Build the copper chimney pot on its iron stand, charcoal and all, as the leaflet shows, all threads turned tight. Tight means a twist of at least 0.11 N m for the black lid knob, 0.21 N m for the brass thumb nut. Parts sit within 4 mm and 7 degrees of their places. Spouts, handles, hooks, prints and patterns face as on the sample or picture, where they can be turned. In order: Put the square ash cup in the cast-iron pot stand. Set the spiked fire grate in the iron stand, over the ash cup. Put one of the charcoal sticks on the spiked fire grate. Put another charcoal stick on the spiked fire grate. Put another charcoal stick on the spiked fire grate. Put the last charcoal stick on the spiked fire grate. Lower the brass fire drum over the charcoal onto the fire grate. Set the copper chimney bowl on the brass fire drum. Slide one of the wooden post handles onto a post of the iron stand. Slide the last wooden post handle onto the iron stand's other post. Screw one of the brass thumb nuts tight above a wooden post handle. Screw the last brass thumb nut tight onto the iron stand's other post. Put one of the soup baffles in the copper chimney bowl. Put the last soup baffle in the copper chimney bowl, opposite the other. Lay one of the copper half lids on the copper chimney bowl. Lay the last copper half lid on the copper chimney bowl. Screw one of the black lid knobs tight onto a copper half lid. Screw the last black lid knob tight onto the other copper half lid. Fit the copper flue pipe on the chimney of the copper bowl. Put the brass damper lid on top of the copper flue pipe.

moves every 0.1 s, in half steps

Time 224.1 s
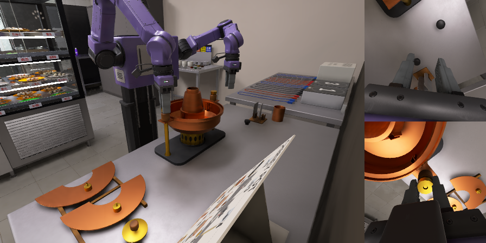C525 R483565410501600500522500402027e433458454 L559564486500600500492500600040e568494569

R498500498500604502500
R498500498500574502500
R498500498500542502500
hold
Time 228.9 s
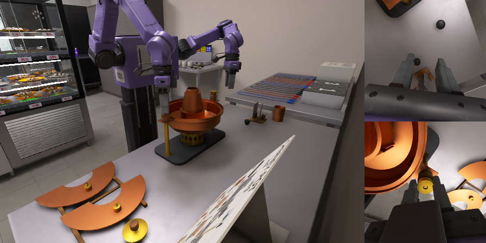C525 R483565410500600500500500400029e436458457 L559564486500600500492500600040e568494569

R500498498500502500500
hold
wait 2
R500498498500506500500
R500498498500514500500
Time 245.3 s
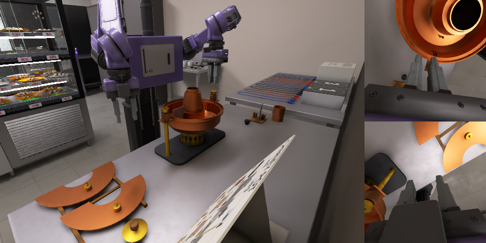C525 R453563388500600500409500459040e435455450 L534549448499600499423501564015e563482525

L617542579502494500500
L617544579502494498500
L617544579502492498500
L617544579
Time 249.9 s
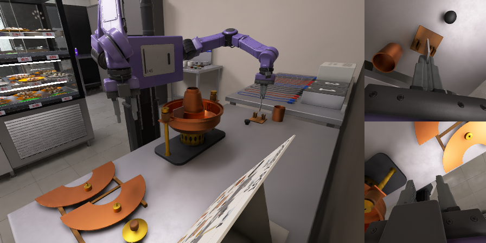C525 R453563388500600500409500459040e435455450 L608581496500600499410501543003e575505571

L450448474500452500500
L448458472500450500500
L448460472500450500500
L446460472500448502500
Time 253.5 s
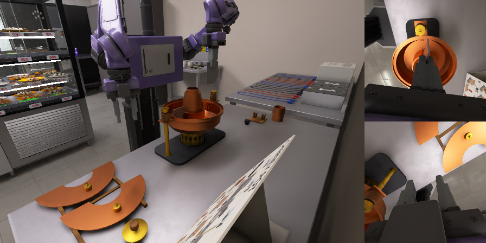C525 R453563388500600500409500459040e435455450 L531533456501600500555500417003e562476534

L456528478500458502500
L466566483500468502500
L479586490500480502500
L492582495
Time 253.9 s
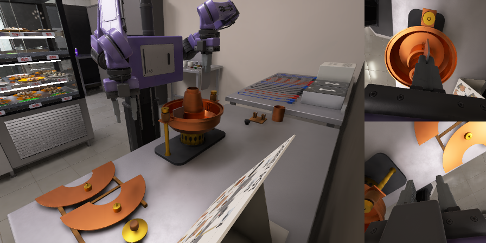C525 R453563388500600500409500459040e435455450 L524540453500600500571500430003e561478528

L496554500
L500528502
hold
hold
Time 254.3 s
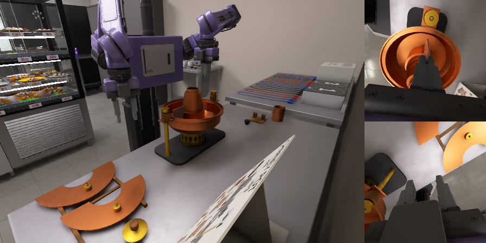C525 R453563388500600500409500459040e435455450 L524547453500600500572500431003e563481527

hold
L500516500
L500534500
L500546500
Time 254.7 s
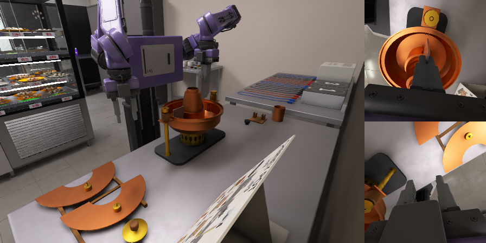C525 R453563388500600500409500459040e435455450 L524549453500600500572500431003e563481526

L500544500
L500536500
L500530502500500498500
L500534502
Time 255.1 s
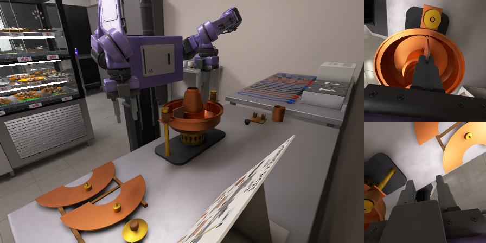C525 R453563388500600500409500459040e435455450 L524556453500600500572500431003e564484525

L500540500
L500548500
L500552500
L500556502
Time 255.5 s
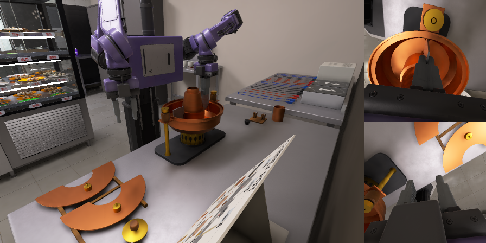C525 R453563388500600500409500459040e435455450 L524563453501600500572500431003e565487523

L500554500
L500544500
L500532500
L500518500
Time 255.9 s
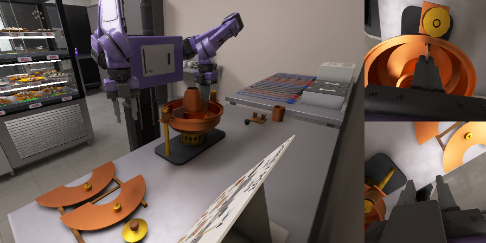C525 R453563388500600500409500459040e435455450 L524571453500600500572500431003e566490521

hold
hold
hold
hold
L500502500500500500512
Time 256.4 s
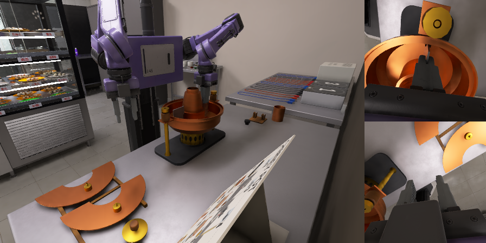C525 R453563388500600500409500459040e435455450 L524572453501600500572499431003e566490521

hold
hold
hold
R500502498500496500504 L500486502
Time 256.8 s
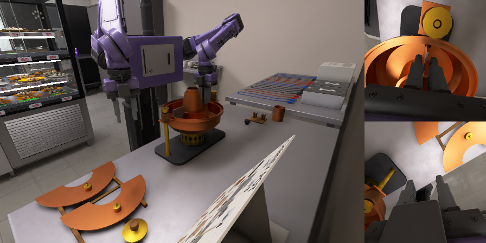C525 R453563388500600500409500459041e435455450 L524572453501600500572499431015e566491521

R497504492500488500500 L500466502
R497510482500476500500 L509438507500506500500
R496516472500464500500 L523418516500514500500
R497522464500454500500 L541420531500524500500
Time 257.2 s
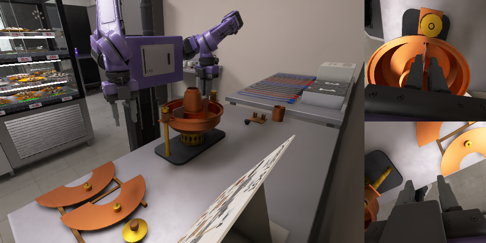C525 R453565385500600500415500447044e434456447 L526563454501600499569499428015e566487524

R499524460498450500500 L558442545500534500500
R499526460498448500500 L571468554500542500500
R499526458498448500500 L579486560502546500500
R499526458500448500500 L581496561502548500500
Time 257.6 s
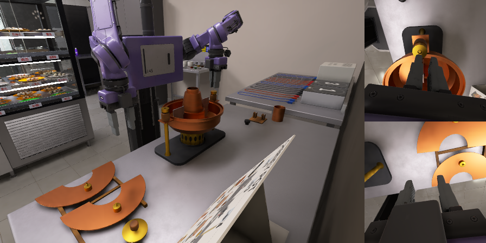C525 R453569378500600500434500425044e431459438 L537557463500600499551499414015e569486537

R499526458500448500500 L581500561502548498500
R497526458500450500500 L579506562502548498500
R497526458498450500500 L579510562502546498500
R499524458498450500500 L581514561502546500500
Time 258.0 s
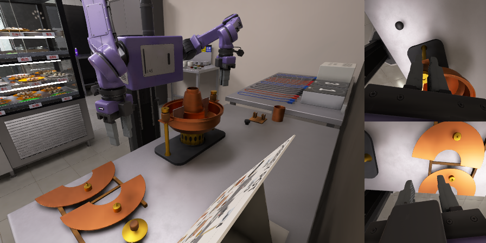C525 R452574371500600500458500409044e428463430 L550557472500600499526499404015e572488551

R499526458498448500500 L582516563502546500500
R499526458500448500500 L582516563502548500500
R499526458500448500500 L581516561500548500500
R499526458500450498500 L579516562502548500500
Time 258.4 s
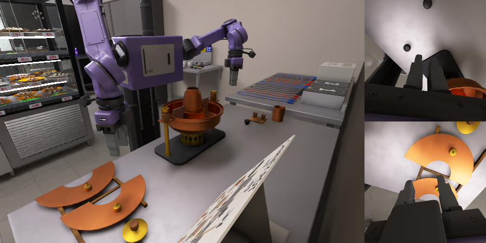C525 R452578364500600500486500401044e425468423 L564560482500600499500499400015e573493564

R499526458498450498500 L579516562502548498500
R499526458498450500500 L581516561502548498500
R497526458498448500500 L579516562500546498500
R497526458500448500500 L573514554500542500500
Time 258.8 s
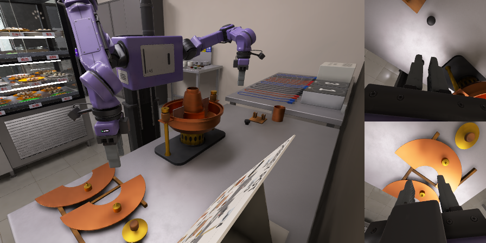C525 R452582357500600500515500401044e422474416 L576562492500600499474499403015e572499575

R498524456500448500500 L560512545502534500500
R498526456500450500500 L541508531502524498500
R498526456498450500500 L524506518
R499526458498450500500
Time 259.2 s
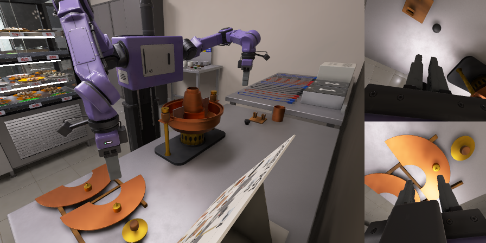C525 R451586350500600500543500410044e419481411 L583564497500600499461500408015e571503580

R499526458498450500500
R497522462498454500500
R497520468500462500500
R498514478500474498500
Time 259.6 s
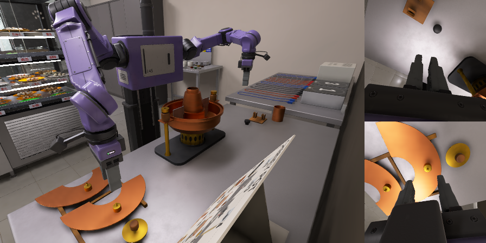C525 R451590344500600500564500423044e418488407 L583564497501600500461500408015e571504580

hold
hold
R500500498498498500500
hold
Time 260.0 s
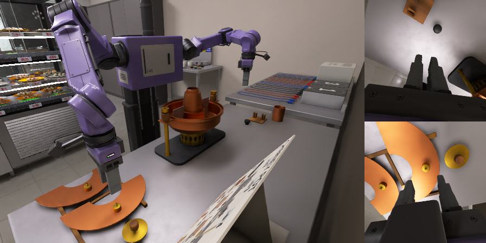C525 R451591343500600500567500426044e417490406 L583564497501600500461500408015e571504580

hold
R500518500
R502536500
R502558500502498500500
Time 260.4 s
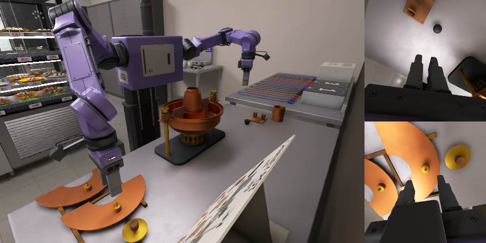C525 R451594343500600500567500426044e418491405 L583564497501600500461500408015e571504580

R504568498
R504568498
R502564498
R500558500
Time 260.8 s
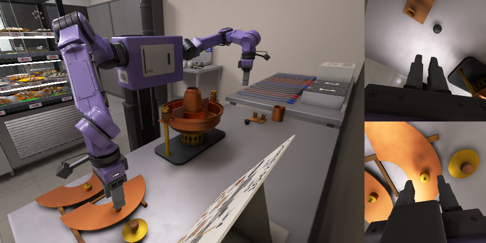C525 R451605343500600501568500426044e420498402 L583564497501600500461500408015e571504580

R500550500
R500540500
R500528500
hold
